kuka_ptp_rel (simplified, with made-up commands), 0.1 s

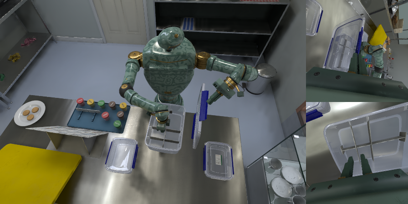R joints 102 7 -82 68 131 -122 19, 559 -17 178, 1 0 -100, -99 12 -1, 22. L joints 111 60 -59 98 -94 96 25, 509 232 426, 41 -65 -64, -6 -72 69, 2. Torso joints 291. Base. Camera 1062 34 1204, -57 -10 -82, -9 99 -7

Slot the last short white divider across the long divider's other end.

R: PTP_REL {A1 0.07, A2 5.04, A3 -0.12, A4 5.77, A5 0.99, A6 -0.13, A7 0.65}
R: GRIP(25.8)
L: PTP_REL {A1 -0.04, A2 0.08, A3 0.02, A4 -0.02, A5 0.05, A6 0.00, A7 -0.09}
L: GRIP(0.5)
